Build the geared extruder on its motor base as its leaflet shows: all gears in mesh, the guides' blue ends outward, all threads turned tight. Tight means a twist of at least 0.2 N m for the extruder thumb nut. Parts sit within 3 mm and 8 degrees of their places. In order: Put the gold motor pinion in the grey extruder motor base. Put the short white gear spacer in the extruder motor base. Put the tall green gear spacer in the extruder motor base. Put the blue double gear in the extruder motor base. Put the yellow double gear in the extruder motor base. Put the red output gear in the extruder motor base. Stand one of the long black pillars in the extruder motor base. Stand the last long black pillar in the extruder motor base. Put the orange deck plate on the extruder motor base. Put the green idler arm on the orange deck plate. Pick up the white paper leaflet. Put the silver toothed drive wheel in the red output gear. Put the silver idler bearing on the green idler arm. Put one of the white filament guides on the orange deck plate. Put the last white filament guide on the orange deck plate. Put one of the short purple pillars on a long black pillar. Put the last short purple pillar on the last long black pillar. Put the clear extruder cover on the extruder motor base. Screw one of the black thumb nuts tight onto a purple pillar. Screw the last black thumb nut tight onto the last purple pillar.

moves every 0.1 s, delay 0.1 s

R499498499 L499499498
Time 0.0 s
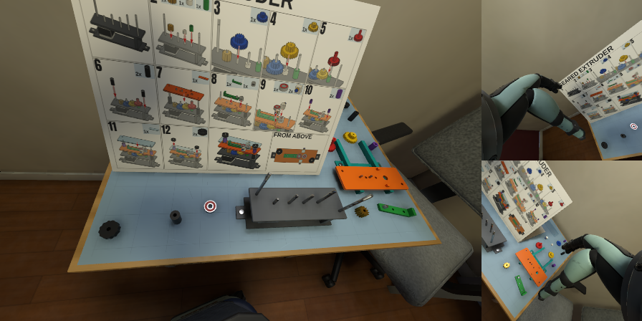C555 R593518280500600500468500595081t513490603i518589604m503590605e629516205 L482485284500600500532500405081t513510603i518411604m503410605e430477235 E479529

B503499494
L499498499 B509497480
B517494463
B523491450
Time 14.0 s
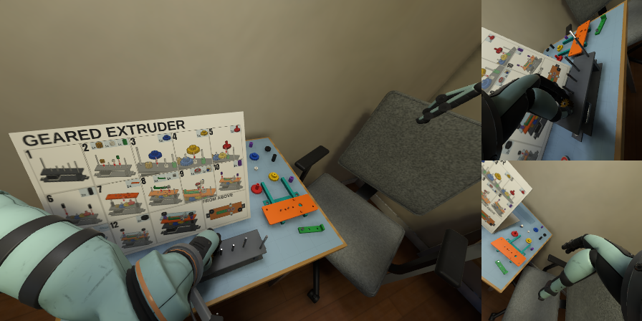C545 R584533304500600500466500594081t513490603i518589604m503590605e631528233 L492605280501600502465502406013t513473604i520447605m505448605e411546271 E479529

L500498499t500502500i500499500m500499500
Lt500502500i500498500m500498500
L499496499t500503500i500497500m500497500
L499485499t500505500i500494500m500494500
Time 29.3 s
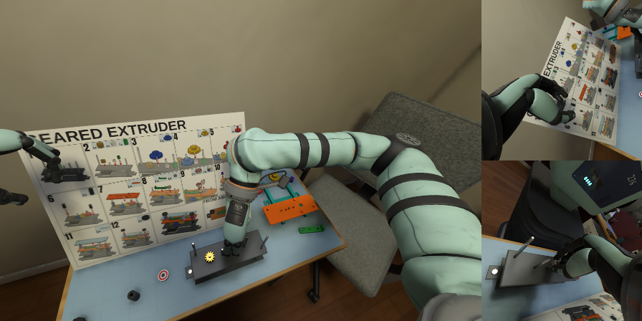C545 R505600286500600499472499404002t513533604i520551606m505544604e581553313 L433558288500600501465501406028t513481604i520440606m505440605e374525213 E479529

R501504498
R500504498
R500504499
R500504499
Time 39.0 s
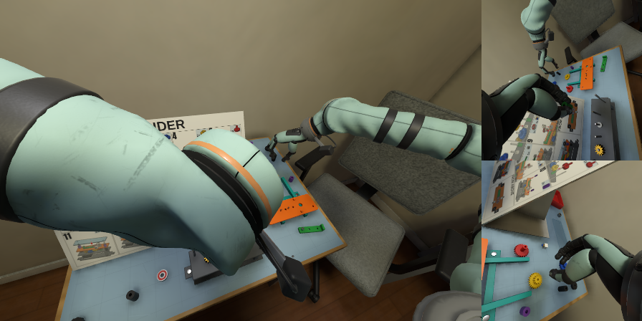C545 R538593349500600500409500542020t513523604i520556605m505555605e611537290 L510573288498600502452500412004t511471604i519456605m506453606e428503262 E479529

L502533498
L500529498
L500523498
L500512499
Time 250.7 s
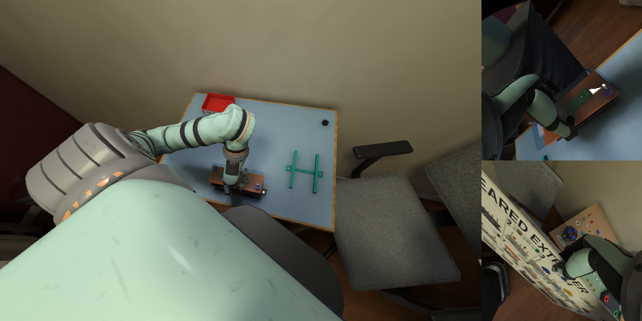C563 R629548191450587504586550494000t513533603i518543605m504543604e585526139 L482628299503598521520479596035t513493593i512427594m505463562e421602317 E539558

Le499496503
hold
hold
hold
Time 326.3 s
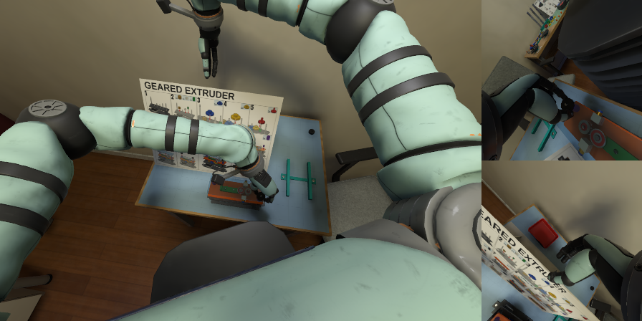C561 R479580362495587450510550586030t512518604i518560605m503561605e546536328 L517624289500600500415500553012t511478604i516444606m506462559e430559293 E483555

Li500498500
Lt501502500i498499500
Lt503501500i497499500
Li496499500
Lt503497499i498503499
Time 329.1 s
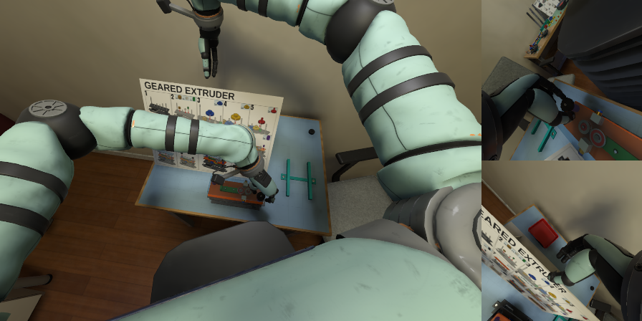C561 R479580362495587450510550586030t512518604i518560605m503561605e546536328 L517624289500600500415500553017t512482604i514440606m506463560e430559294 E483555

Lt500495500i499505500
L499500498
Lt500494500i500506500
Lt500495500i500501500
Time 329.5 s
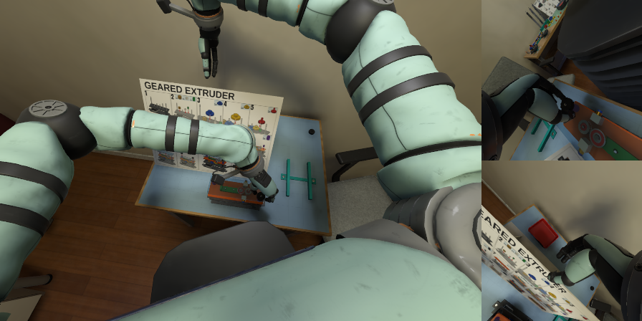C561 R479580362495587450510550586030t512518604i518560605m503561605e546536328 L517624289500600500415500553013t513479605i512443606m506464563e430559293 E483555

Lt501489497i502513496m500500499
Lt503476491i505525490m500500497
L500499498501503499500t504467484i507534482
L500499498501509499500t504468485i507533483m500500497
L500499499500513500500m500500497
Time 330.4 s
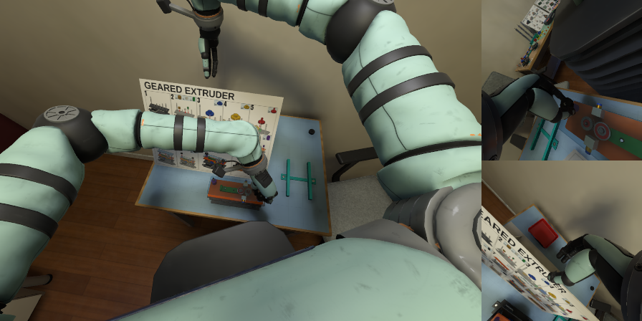C561 R479580362495587450510550586030t512518604i518560605m503561605e546536327 L517624289500600500430500572009t517476604i512445605m506463557e435562293 E483555

Lt499468485m500500497
L499499497501502500500
hold
Lt497468485i507533483m500499498
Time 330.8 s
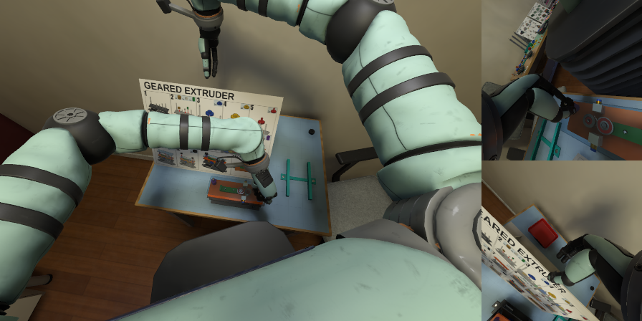C561 R479580362495587450510550586030t512518604i518560605m503561605e545536327 L517624288500600500435500576009t518476604i512445605m506463554e435562293 E483555

L499499498500503500500
L499499498500509500500
L499499497500513500500t496468485
L499499497500514501500
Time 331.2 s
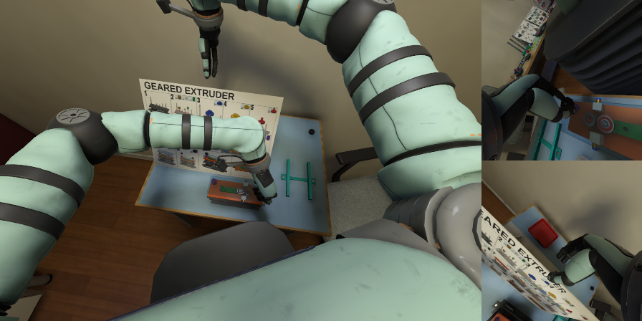C561 R479580362495587450510550586030t512518604i518560605m503561605e546536327 L517624289501600500442500582009t519476604i512445605m506462553e438563293 E483555

L499499498500511500500t494468485
hold
hold
hold
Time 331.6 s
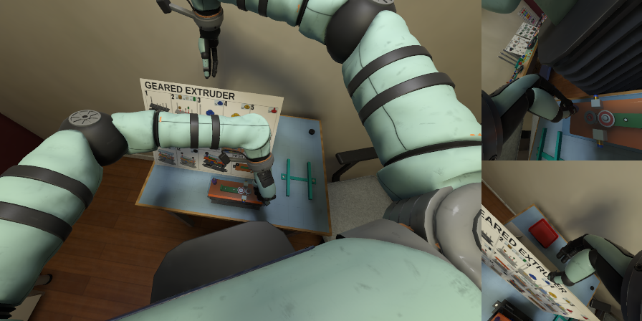C561 R479580362495587450510550586030t512518604i518560605m503561605e546536328 L517624288501600500452501588009t518476604i513446605m506462552e441563293 E483555

Rt500497500i500504501m500502500 Lt493468485i506532483
Rt500489501i501514502m501509501 L500499500501501500500
Rt500479501i501522501m501519502
Rt501475499i502522499m502525500
Ri501516497m502521499 L501499500
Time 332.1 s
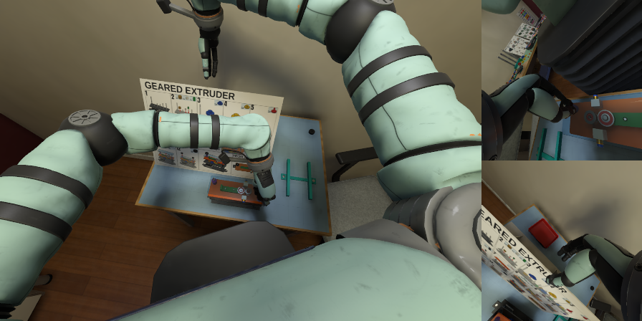C561 R479580362495587450510550586059t512504606i519577607m504573607e546536328 L517624288501600500453500588009t518476604i513446605m506462552e440563293 E483555

hold
Lt493468484
hold
Rt500506501i500498500m500498500 Lt497476490i504526488
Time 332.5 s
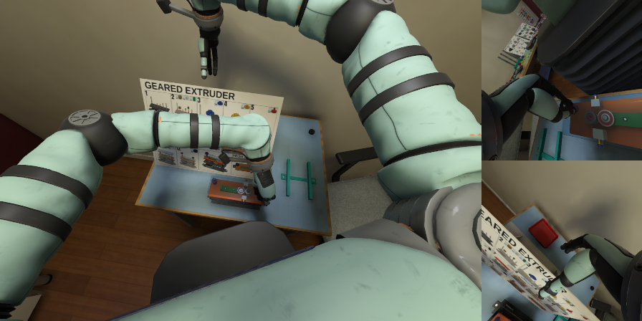C561 R479580362495587450510550586081t513490604i520587605m506589605e546536328 L517624288501600500453500588009t518476604i513446605m506462552e441563293 E483555

R500499499t500512501i500492500m500492500 Lt497491498i502509498
Rt500515501i501489500m500488500 L501500500t500501500i499500500
Rt499512500m500488500 Lt499501500i499499500
Rt499511500i500492499m500488500 L500499499500500501500t499502500i499498500
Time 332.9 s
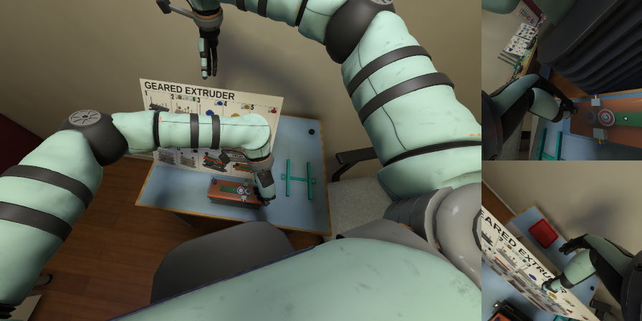C561 R479580362495587450510550586064t513503605i520577606m506581605e545536328 L517624288501600500453500588011t519477605i513444606m506462552e441563293 E483555

Rt500505500i500489500m500488500 Lt499502500i500498500
Rt500506500i500495500m500490500 Lt498506500i500495500m500500502
Ri500495500m500495500 Lt495510500i500491500m500501505
R501496499t500502500i500499500m500499500 L499496499t495508500i500494500m500502506
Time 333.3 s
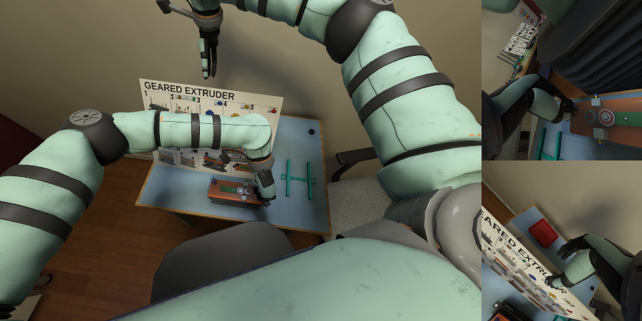C561 R479580362495587450510550586045t513511605i520568605m506568605e545536328 L517624288500600500453500588017t518481604i513441606m506462553e441563293 E483555

R507488500501498500500t500507499i500496500m500498499 L497484500500498500500t496504500i500496500m500501506e494488503
R515484502502496500500t500500499i500499500m500499500 L492473502500495500500m499500505e485480504
R528497505503494500500t500506499i500496500m500495499 L477471506500486500500e464480501
R539513507504492500500t500498500i500499500m500500501 L462472511500476500500m500500502e445479495
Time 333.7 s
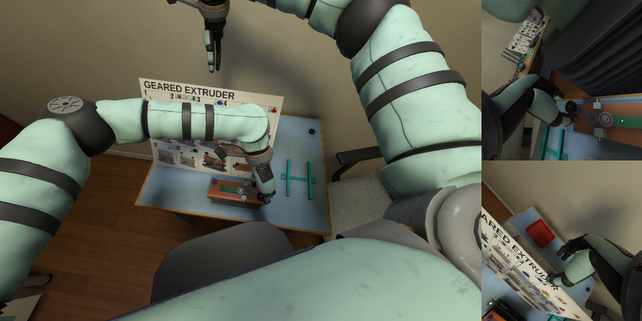C562 R484576363497588452506548588039t513515604i520566605m506566605e549534328 L514616289500600500447500585025t513487605i513435606m505464560e438558294 E483555

R544521509505490500500 L455473514500471500500e439478489
R544522509505490500500i500501500 L454474515499470500500m500500501e441478483
R544522509505490500500m500501500 L455474514499471500500e445478478
R545522509505490500500 L455473514500471500500e449476473
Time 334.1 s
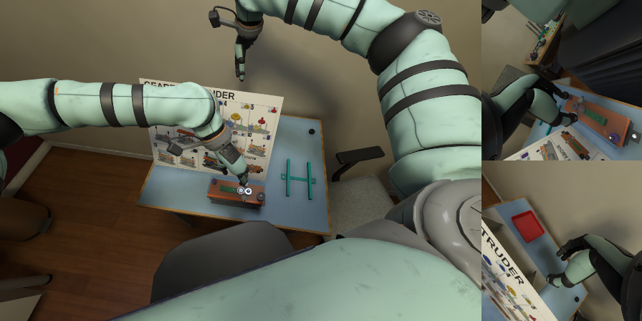C561 R504586368503591459493541591039t513514604i520565605m506566606e567541327 L495605296500600500416500554025t513487605i513435606m505464562e412548290 E483555

R545522509505491500500 L455474514500471500500e455476470
R545522509505491501500 L455474514499471500500e459476467
R544523508505490501500 L455474514499471500500
R544524507505489501500 L455474514500471500500
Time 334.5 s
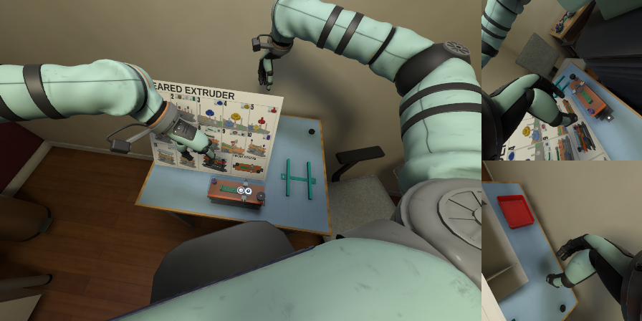C561 R525597373507594467479534592040t513513604i520565605m506566606e585548321 L475593303501600500401501511025t513487605i513435606m505464562e391536276 E483555

R544525505505489501500 L455474514500472500500
R543527503506489502500 L455474514500472501500
R542529500506488502500 L455474514500471501500
R542531498506487502500 L456474514500471500500
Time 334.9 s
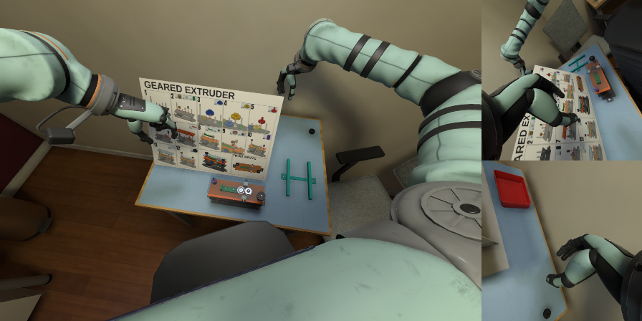C561 R544610375510597476462526589040t513513604i520565605m506566606e599555313 L454582310500600501406500467025t513487605i513435606m505464562e378526259 E483555

R540532496507486503500 L456474514500471500500e492482470
R539533494507486504500 L457475514500472500500e495483474
R538534492506486504500 L465478511500477501500
R537535491506485505500 L474484508500483501500
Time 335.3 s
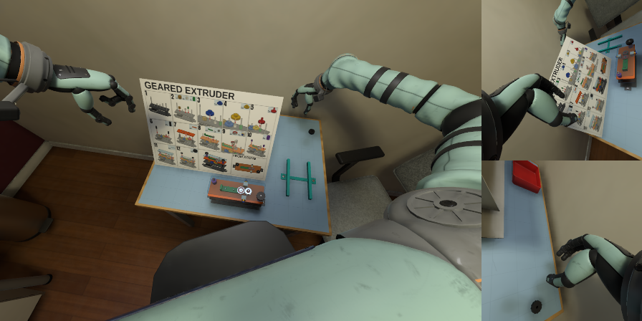C561 R564627374508599489441513579040t513513604i520565605m506566606e611561300 L434571318501600500431501427025t513487605i513435606m505464562e373518243 E483555

R536536490506485505500 L486492504500491500500
R534535490506485505500 L496497501
R528528492505488504500 L500499500500500501500
R520520493504491503500 L500499499
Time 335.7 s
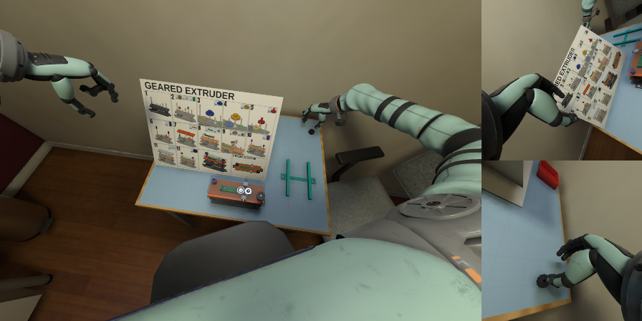C561 R577642370502600497426503567040t513513604i520565605m506566606e614569293 L430569319501600500437501422025t513487605i513435606m505464562e373517241 E483555

R510510495
R502501498501498500500
R499498499
R499498499
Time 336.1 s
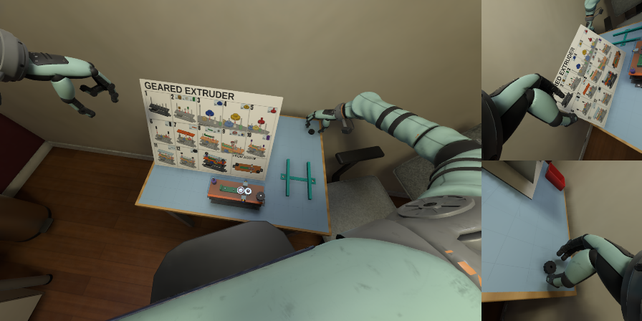C561 R581646369499600500422499562040t513513604i520565605m506566606e614575290 L430569319500600500437500422025t513487605i513435606m505464562e373517242 E483555

R500499499t500503501i500497500m500496500
R500503499t500505501i500495500m500494500
R499508499t500505500i500495500
R499510499t500506500i500495500m500494500
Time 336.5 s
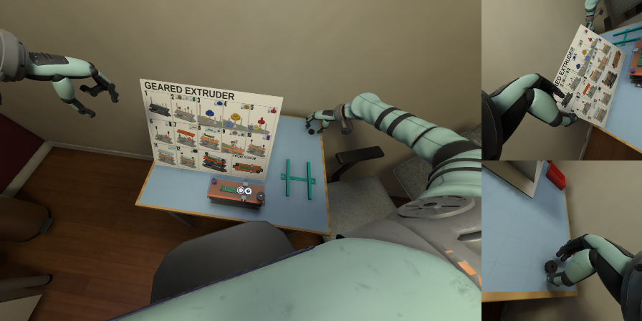C561 R581647369500600500422499562033t513516605i520562605m506562606e613575290 L430569319500600500437500422025t513487605i513435606m505464562e373517242 E483555

R499509499t500506500i500495500m500494500
Rt500505500i500495500m500494500
R499500498t500505500i500495500m500494500
Rt500501500i500495500m500494500
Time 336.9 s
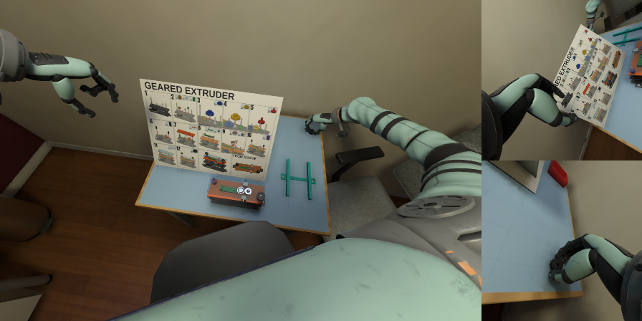C561 R581651369500600500422499562022t513521605i520557606m506556606e612578291 L430569319500600500437500422025t513487605i513435606m505464562e373517242 E483555

R500498499t500504499i500499500m500498499
Rt501509498i499497499m500497498
Rt501516495i499496498m499495497
Ri499494498
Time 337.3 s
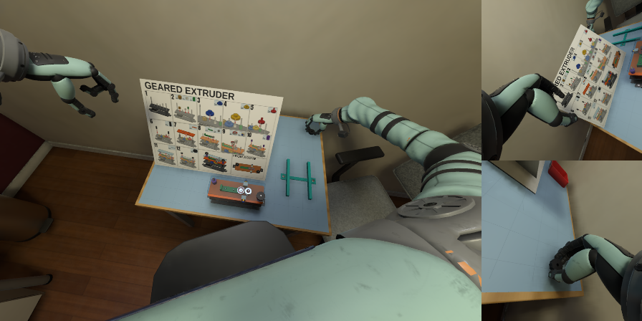C561 R581651369500600500422500562020t513522605i520555606m506554606e612578291 L430569319500600500437500422025t513487605i513435606m505464562e373517242 E483555

Rt501515496i499492498m499492497
Rm500492497
hold
Rt500512497i499493498m500494498
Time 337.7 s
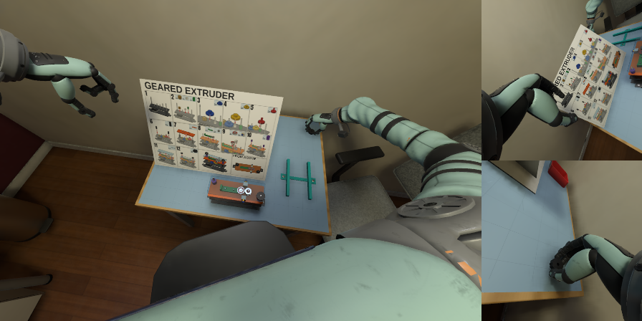C561 R581651369500600500422500562019t513523604i520555605m505554605e612578291 L430569319500600500437500422025t513487605i513435606m505464562e373517242 E483555

R499498499t500510497i499495498m500495498
hold
Ri499495499
hold
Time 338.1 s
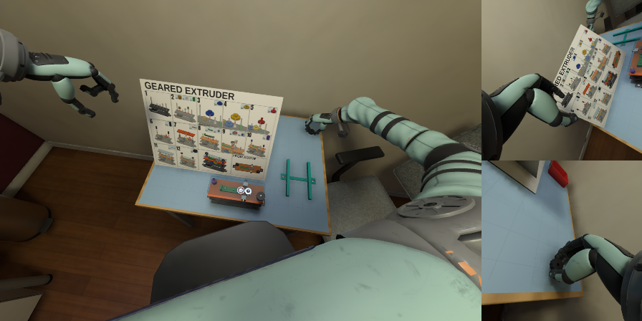C561 R581651369500600500422500562019t513523604i520555605m505554605e612578291 L430569319500600500437500422025t513487605i513435606m505464562e373517242 E483555

hold
R499485498
R498470497500499500500
R495462492500495500500
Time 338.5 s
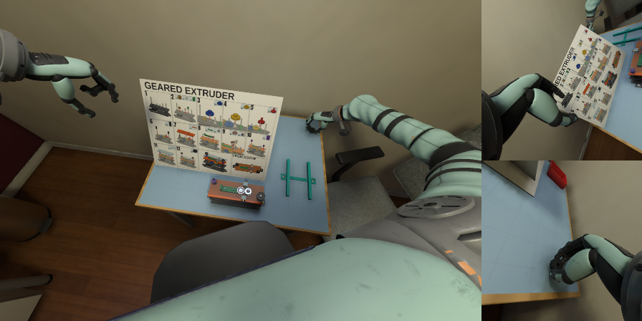C561 R581647369500600500422500562019t513523604i520555606m505554605e613576290 L430569319500600500437500422025t513487605i513435606m505464562e373517242 E483555

R489460486500491500500t500512497i499493498m500494498
R480467476500484500500t501514497m500493498
R473476466500477500500t501514496i499492498m500493497e508483495
R469484461500473500500e505488497
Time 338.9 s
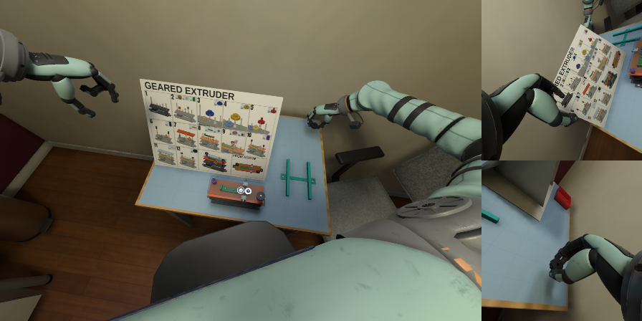C561 R574632361500600501411500546019t513523604i520555605m505554606e618566288 L430569319500600500437500422025t513487605i513435606m505464562e373517242 E483555

R467489458499472501500
R466490458499471501500i499493498
R466490458499471501500
R464490460499471501500
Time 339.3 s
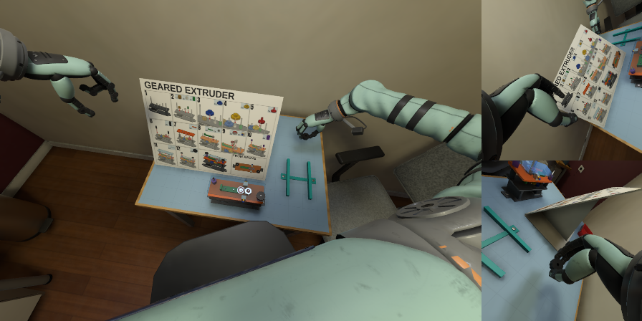C561 R558627341500600501400500500019t513523604i520555605m505554605e620561286 L430569319500600500437500422025t513487605i513435606m505464562e373517242 E483555

R463491462500471501500
R461491464500471501500
R458491465499470500500
R456490469499470500500
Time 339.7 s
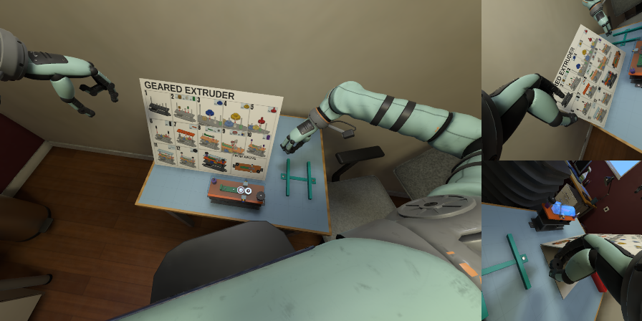C561 R543624327499600501407500462019t513523604i520555605m505554605e618564290 L430569319500600500437500422025t513487605i513435606m505464562e373517242 E483555

R454490472499471501500
R453491475499471501500
R452491477500471501500
R451490480500472501500
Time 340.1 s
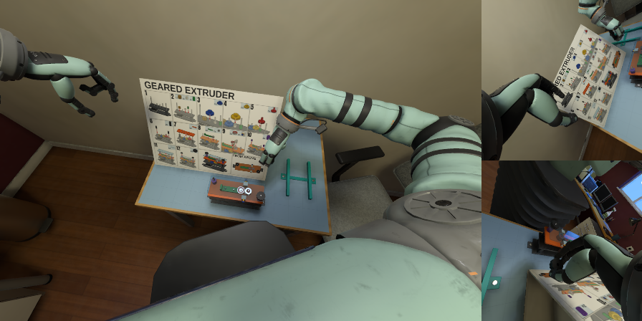C561 R523620316499600500433499425019t513523604i520555605m505554605e605572303 L430569319500600500437500422025t513487605i513435606m505464562e373517242 E483555

R450490482500473500500
R450490483500473500500
R451491483499473501500
R451491482499473501500
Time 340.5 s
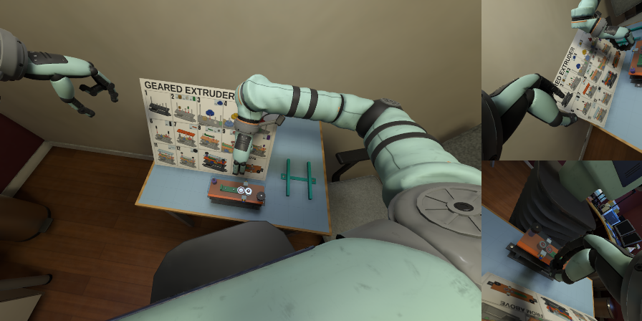C561 R498616307499600498476498403019t513523604i520555605m505554605e572575320 L430569319500600500437500422025t513487605i513435606m505464562e373517241 E483555

R454492483500475501500
R467501488501482501500
R482510493501490501500
R494507496500495501500
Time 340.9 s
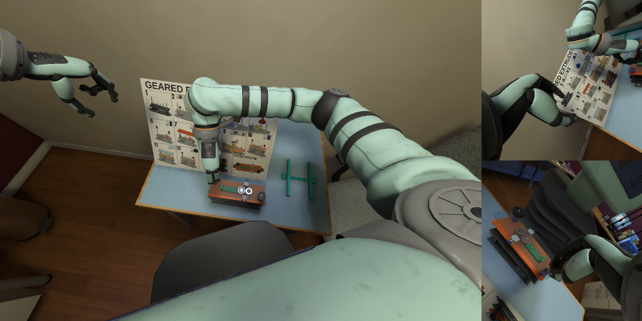C561 R483617302500600498504498400019t513523604i520555605m505554605e553574323 L430569319500600500437500422025t513487605i513435606m505464562e374517242 E483555

R500501498
hold
R501499500
hold
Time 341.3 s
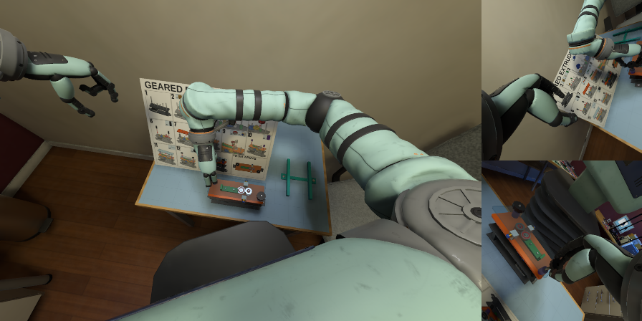C561 R482618302499600498507498400019t513523604i520555605m505554605e550575323 L430569319500600500437500422025t513487605i513435606m505464562e373517241 E483555

R501500500
R502501500501500500500
R502503500
R501504500
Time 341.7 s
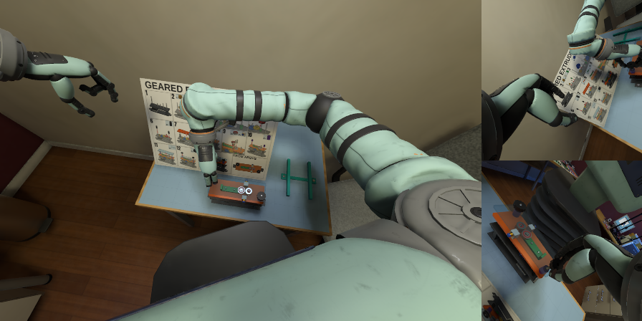C561 R482619302499600499506499400019t513523604i520555605m505554605e550576323 L430569319500600500437500422025t513487605i513435606m505464562e374517241 E483555

R501504499
R501504499
R501504499t500512497m500495498
R501504499t500511497i499494498
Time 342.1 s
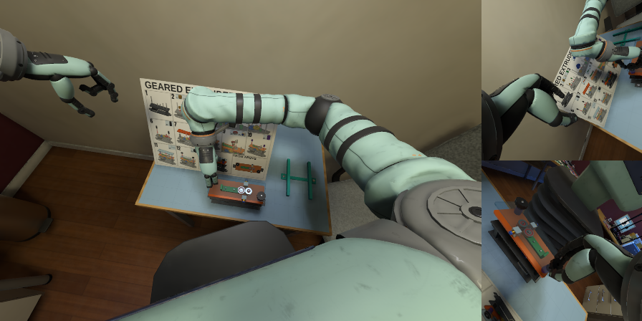C561 R482622302499600499506499400019t513523604i520555605m505554605e550578322 L430569319500600500437500422025t513487605i513435606m505464562e374517242 E483555

R501504499t500510498m500496499
R501503499
hold
hold
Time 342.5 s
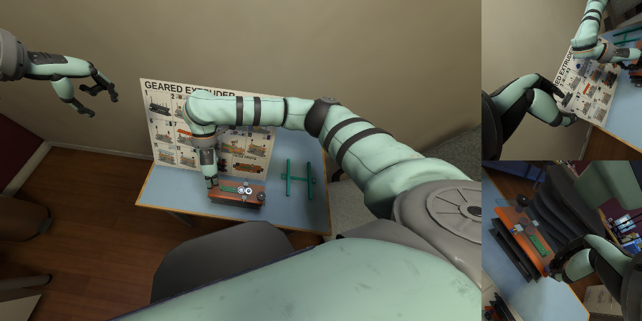C561 R482623302499600499506499400019t513523605i520555605m505554605e550579321 L430569319500600500437500422025t513487605i513435606m505464562e373517242 E483555

Rt500507498i499496499m500497499
R500500500t500501500i500499500m500499500
Rt500499500i500501500m500501500
R501500498t500498500i500501500m500502500
R502500493t500498500i500502500m500503500
R503499487501500499500t500498500i500503500m500503500
R508499486t500495500i500508500m500508500
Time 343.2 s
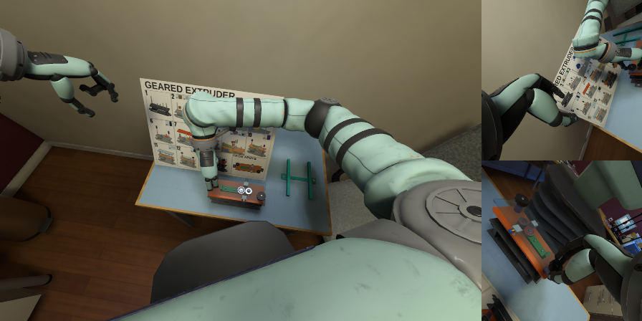C561 R483623300500600500506500400028t512516605i520557605m505556606e550579321 L430569319500600500437500422025t513487605i513435606m505464562e374517241 E483555

R513499487t501496499i500509500m500510500
R511499484
R505499482t503506499
R496498483t501510499
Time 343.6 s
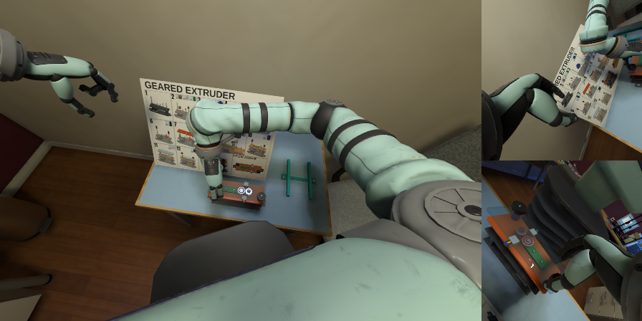C561 R486624295500600501506501400051t514502604i520566605m506566606e553580321 L430569319500600500437500422025t513487605i513435606m505464562e373517241 E483555

R488498487t497512499
R484499496t493511499
R483499504t492507500e484502498 L499499499
R488499512t489501500
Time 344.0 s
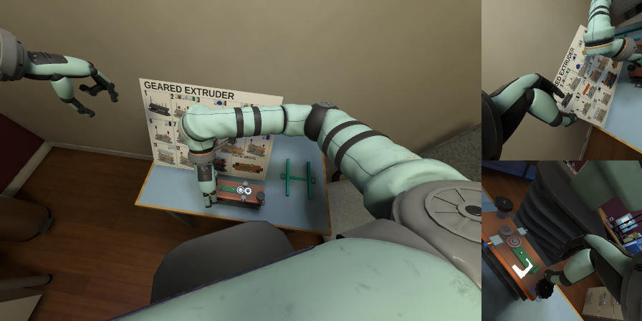C561 R481623292500600500506500400036t519518603i520566605m506567606e549581321 L430569319500600500437500422025t513487605i513435606m505464562e373517242 E483555

R496499516t491496501
R507499515t493492501
R514499511t497491501
R517499503t501491501
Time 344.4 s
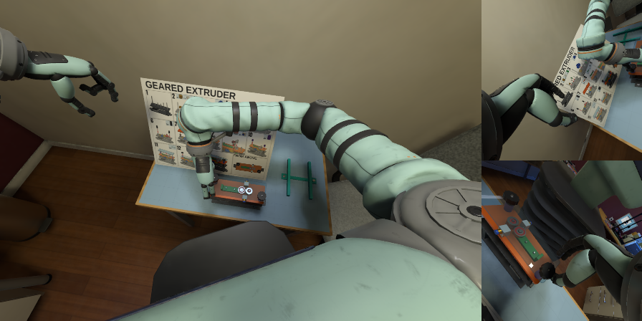C561 R481623298500600500506500400036t505518603i520566605m506567606e548580321 L430569319500600500437500422025t513487605i513435606m505464562e374517242 E483555

R517499494t507493502
R512499487t511499502
R506499483t513506502
R497499482t511513501
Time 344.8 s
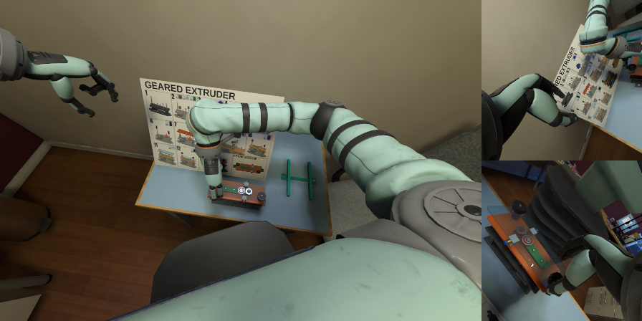C561 R486624295500600501506501400056t509498604i520566605m506567606e553580320 L430569319500600500437500422025t513487605i513435606m505464562e374517241 E483555

R489499485t505517501
R484498494t497519500
R483498502t495515500
R487499510t489509500
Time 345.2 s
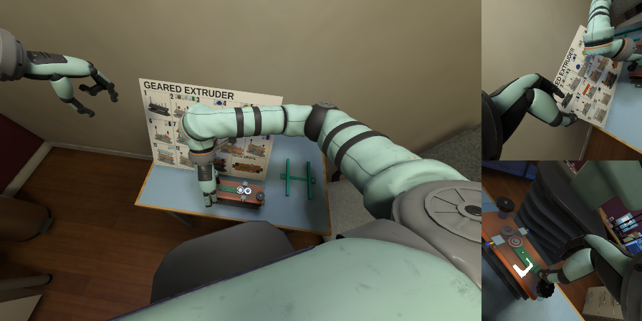C561 R481624292500600500506500400039t527515604i520566605m506567606e549581320 L430568319500600500437500422025t513487605i513435606m505464562e373517242 E483555

R495500516t490500500
R505500516t488493501
R513500513t489485502
R518500506t493479503
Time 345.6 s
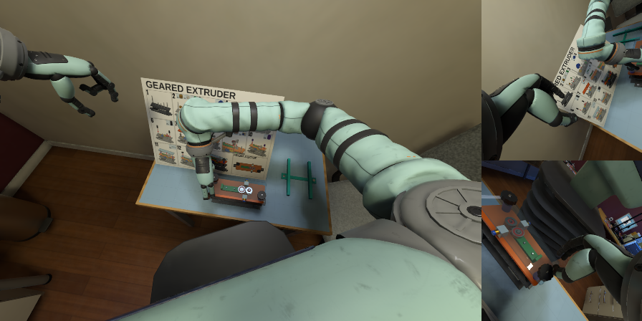C561 R481623297500600500506500400022t511532601i520566605m506567606e549580322 L430569319500600500437501422025t513487605i513435606m505464562e374517243 E483555

R518500499t499474504
R514500493t506471504
R508501490t511469504
R499501490t515470503e495507496
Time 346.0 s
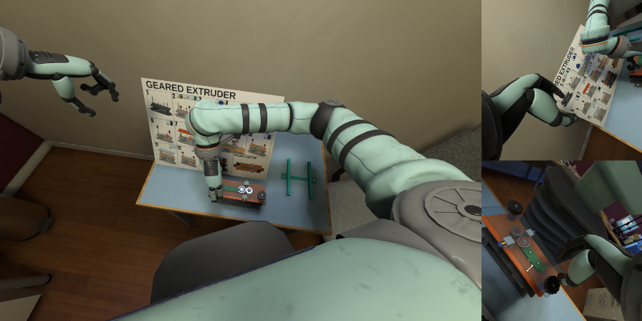C561 R486623295500600500507500400030t499524601i520566605m506567606e554580322 L431569319500600500437500422025t513487605i513435606m505464562e374517243 E483555

R491501493t517472501
R486502500t515476499
R486502508t512479498
R491502516
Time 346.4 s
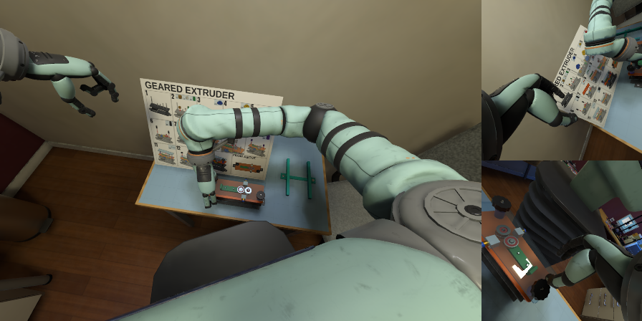C561 R481623292500600500507500400041t516513604i520566605m506567606e549582321 L430569320500600500437500422025t513487605i513435606m505464562e373517243 E483555

R498502521
R508502520t506476498
R515499512t507489498
R517498500t496511501
